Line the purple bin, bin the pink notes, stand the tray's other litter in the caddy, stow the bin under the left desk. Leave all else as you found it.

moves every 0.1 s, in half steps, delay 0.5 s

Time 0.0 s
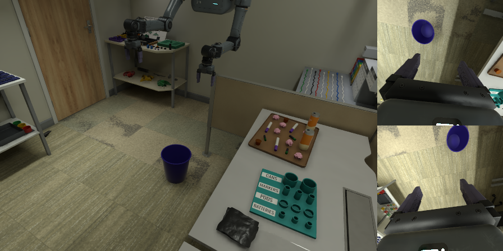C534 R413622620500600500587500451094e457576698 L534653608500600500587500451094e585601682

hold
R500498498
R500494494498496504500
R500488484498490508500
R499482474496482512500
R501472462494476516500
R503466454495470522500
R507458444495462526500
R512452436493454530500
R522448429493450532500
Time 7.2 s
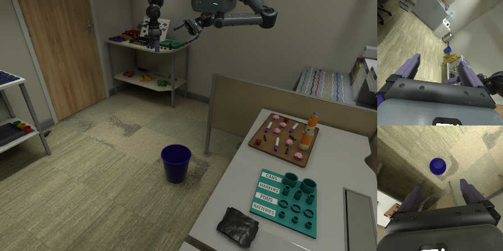C534 R447604624500600500457500590094e430507690 L493574593428535441432450553094e624541616

L548510513484516484500e543468521
L540506511488512488500e534474519
L532506511490510490500e526486517
L526504509492508494500e522490515
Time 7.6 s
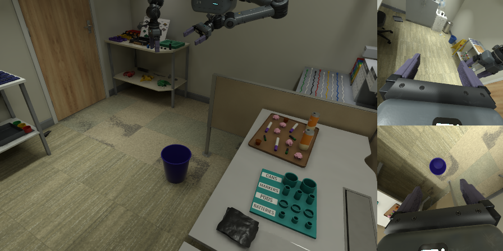C534 R447604624500600500457500590094e430507690 L506578596424539448438480575094e636530619

L518504508496506496500e516492512
L512502504498504496500e510494508
Le502496502
hold
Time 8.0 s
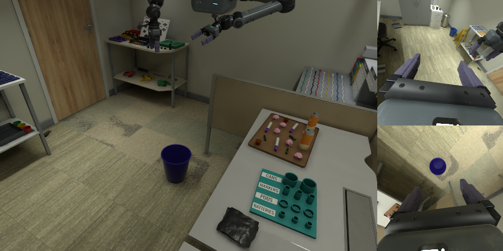C534 R447604624500600500457500590094e430507690 L517580599423542452445495584094e644524623

hold
L500500500
B503500503
B511499510
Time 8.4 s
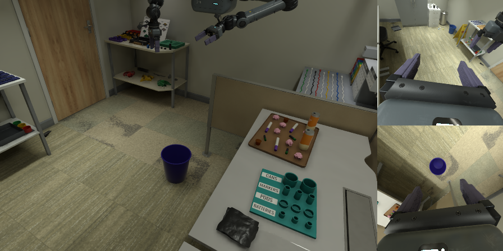C534 R447603624500600500457500590094e430507690 L520581600422543454449500586094e647523625

B522498519
B532497528
B542496536
B550496544
B556496550
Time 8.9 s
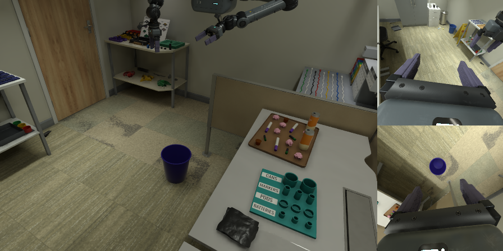C534 R448604623500600500457500590094e429507687 L521581600423543453448500586094e647523625

B561496554
B565495557
B566495559
B565496558
